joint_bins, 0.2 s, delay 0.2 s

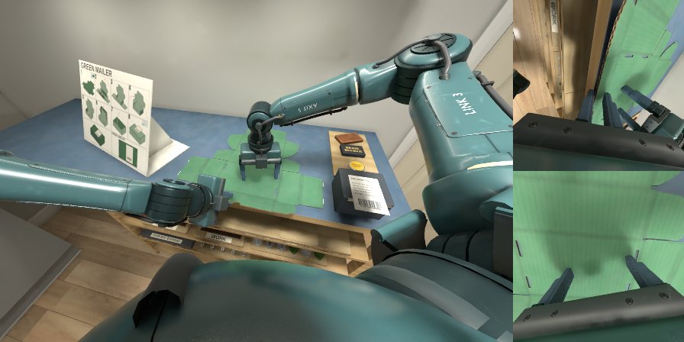R joints 107 38 -123 103 -81 66 77, 454 -181 15, 1 0 -100, -31 -95 0, 95. L joints 103 17 -121 122 -139 43 2, 395 -57 27, 40 -50 -77, 63 -46 63, 17. Torso joints 406. Base. Head -22 46. Camera 103 -29 430, 65 -26 -72, -37 -93 0

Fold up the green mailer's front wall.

137 137 130 134 132 136 124 214 132 128 129 128 133 128 126 0 128 128 128 128 128 128
